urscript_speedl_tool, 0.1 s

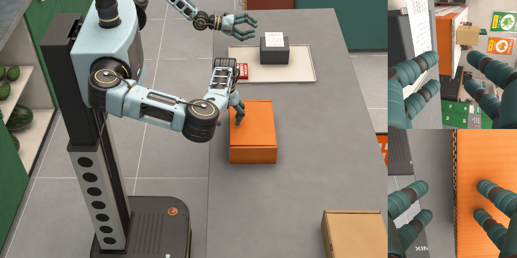R 58 1114 1229, 3 100 0, 100 -3 -6, 50, tips 18 -33 130, 19 33 131, -19 33 131, -19 -32 130. L 189 1057 1728, 98 17 -8, 17 -98 -1, 28, tips 19 22 131, 19 -22 131, -19 -22 131, -19 22 131. Base. Camera 2070, -4 68 73, 100 5 0

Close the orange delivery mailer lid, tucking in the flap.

speedl(in_tool([-0.031, 0.015, -0.184, 0.07, -0.07, -0.18]), a=5) # right
rq_move(184) # right
set_thumb([0.000, 0.060, 0.000]) # right
set_index([0.000, -0.054, 0.000]) # right
set_middle([0.000, -0.067, 0.000]) # right
set_ring([0.000, 0.060, 0.000]) # right
speedl(in_tool([0.000, 0.000, 0.000, 0.00, 0.00, 0.00]), a=5) # left
rq_move(191) # left
set_thumb([0.000, 0.000, 0.000]) # left
set_index([0.000, 0.000, 0.000]) # left
set_middle([0.000, 0.000, 0.000]) # left
set_ring([0.000, 0.000, 0.000]) # left
set_base([0.000, 0.000, 0.00])
